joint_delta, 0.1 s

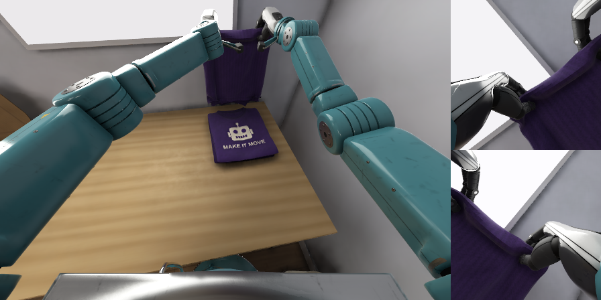R joints 84 3 -23 40 27 -26 2, 843 -124 376, 71 23 -67, 66 11 74, 3, tips 11 40 123, 22 56 126, 2 60 127. L joints 95 0 -74 44 0 -50 78, 815 44 375, 74 2 -67, -66 -11 -74, 1, tips 20 -42 123, 21 -60 126, 4 -56 125. Torso joints 267. Base. Head 0 52. Camera 159 0 555, 62 0 -79, 0 -100 0

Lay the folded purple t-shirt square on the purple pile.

R504494495464520531479497t509537479i497472486m502483492 L491491497474483520516499t500467480i499528486m500512494 B500500500
